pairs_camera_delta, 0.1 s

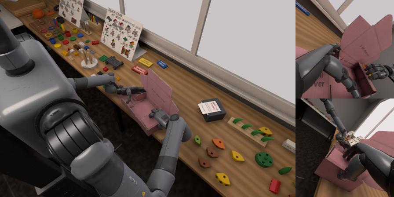R 44 129 952, -23 30 93, -52 -84 15, 54, tips 17 12 123, 27 83 125, 6 82 124, -16 82 121. L -54 1 1074, 57 68 -46, -81 41 -41, 96, tips 24 34 109, 31 -124 111, 6 -126 112, -20 -126 108. Base. Camera 1710, 0 -62 -79

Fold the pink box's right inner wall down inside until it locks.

R: position x=+1 y=+1 z=+1 rotation rx=-0.1 ry=+0.2 rz=-0.1 grip=-1 thumb thumb_x=-1 thumb_y=+0 thumb_z=+0 index index_x=+0 index_y=-1 index_z=+0 middle middle_x=+0 middle_y=+0 middle_z=+1 ring ring_x=+0 ring_y=+0 ring_z=+0 | L: position x=+0 y=+2 z=+2 rotation rx=+0.8 ry=+0.7 rz=-0.5 thumb thumb_x=-8 thumb_y=-2 thumb_z=+1 index index_x=+0 index_y=+1 index_z=+1 middle middle_x=+0 middle_y=+0 middle_z=+0 ring ring_x=+0 ring_y=+0 ring_z=+0 | base forward=+0 left=+0 turn_left=+0.0
